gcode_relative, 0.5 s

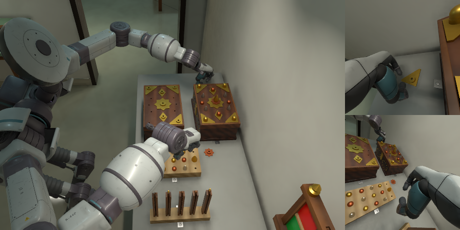R 699 -215 241, 0 0 -100, 78 63 0, 13, tips 24 34 133, 26 82 135, 9 54 93. L 887 431 33, -1 0 -100, -81 -58 1, 13, tips 24 -34 134, 26 -82 135, 8 -54 93. Base. Camera 587 -807 1130, 6 66 -74, 100 -6 2

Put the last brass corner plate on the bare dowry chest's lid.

T1 G91 G1 X0.0 Y0.0 Z0.0 A0.0 B0.0 C0.0 S13.4
T2 G91 G1 X11.9 Y-20.6 Z-27.9 A0.0 B0.0 C0.0 S13.5
